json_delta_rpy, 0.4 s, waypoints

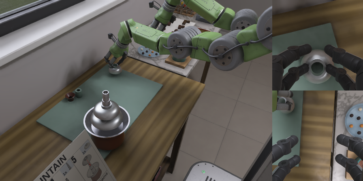R 603 -119 229, 35 5 -94, 15 -99 0, 60, tips 18 -38 147, 18 38 146, -18 38 146, -18 -38 146. L 751 26 80, 43 -9 -90, -21 -98 0, 19, tips 18 17 146, 18 -17 147, -18 -21 147, -18 21 147. Base. Camera 106 842 765, 40 -65 -64, -83 -55 5

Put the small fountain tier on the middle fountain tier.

{"right": {"position": {"x": 0.0, "y": -0.1, "z": 0.0}, "grip": 0.48, "thumb": {"thumb_x": 0.0, "thumb_y": -0.7, "thumb_z": 0.0}, "index": {"index_x": 0.0, "index_y": 0.6, "index_z": 0.0}, "middle": {"middle_x": 0.0, "middle_y": 0.7, "middle_z": 0.0}, "ring": {"ring_x": 0.0, "ring_y": -0.4, "ring_z": 0.0}}, "left": {"position": {"x": -18.9, "y": 29.2, "z": 47.5}, "rotation": {"roll": 0.1, "pitch": 0.0, "yaw": 3.0}, "thumb": {"thumb_x": 0.0, "thumb_y": 0.2, "thumb_z": 0.0}, "index": {"index_x": 0.0, "index_y": -0.7, "index_z": -0.3}, "middle": {"middle_x": 0.0, "middle_y": 14.0, "middle_z": -5.0}, "ring": {"ring_x": 0.0, "ring_y": -14.0, "ring_z": -5.0}}, "base": {"forward": 0.1, "left": 0.1, "turn_left": 0.0}}
